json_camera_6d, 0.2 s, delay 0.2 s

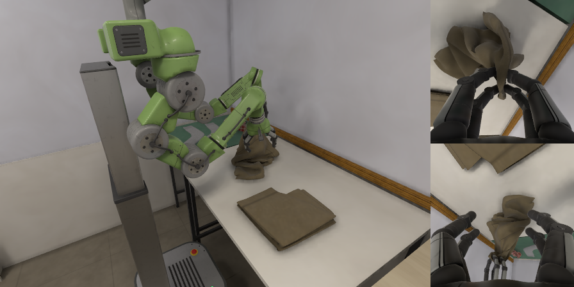R 196 4 968, 24 65 72, -97 20 14, 89, tips 18 -53 147, 18 52 146, -18 52 146, -18 -52 146. L 246 -119 1226, 21 84 50, 67 -50 55, 1, tips 18 4 147, 18 -12 147, -18 -7 148, -18 9 148. Base. Camera 684, -6 -89 -44
{"right": {"position": [0.196, 0.004, 0.968], "rotation": [0.053, 0.735, -0.676, -0.970, 0.199, 0.140], "gripper": 0.089, "thumb": [0.018, -0.053, 0.147], "index": [0.018, 0.052, 0.146], "middle": [-0.018, 0.052, 0.146], "ring": [-0.018, -0.052, 0.146]}, "left": {"position": [0.246, -0.119, 1.226], "rotation": [-0.709, -0.222, 0.669, 0.672, -0.500, 0.546], "gripper": 0.001, "thumb": [0.018, 0.004, 0.147], "index": [0.018, -0.012, 0.147], "middle": [-0.018, -0.007, 0.148], "ring": [-0.018, 0.009, 0.148]}, "base": [0.000, 0.000, 0.000]}

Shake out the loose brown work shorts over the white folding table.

{"right": {"position": [0.196, 0.004, 0.968], "rotation": [0.053, 0.735, -0.676, -0.970, 0.199, 0.141], "gripper": 0.090, "thumb": [0.018, -0.053, 0.147], "index": [0.018, 0.053, 0.146], "middle": [-0.018, 0.053, 0.146], "ring": [-0.018, -0.053, 0.146]}, "left": {"position": [0.233, -0.186, 1.195], "rotation": [-0.682, -0.206, 0.702, 0.652, -0.607, 0.455], "gripper": 0.000, "thumb": [0.018, -0.024, 0.128], "index": [0.018, 0.028, 0.120], "middle": [-0.018, 0.034, 0.118], "ring": [-0.018, -0.030, 0.120]}, "base": [0.000, 0.000, 0.000]}
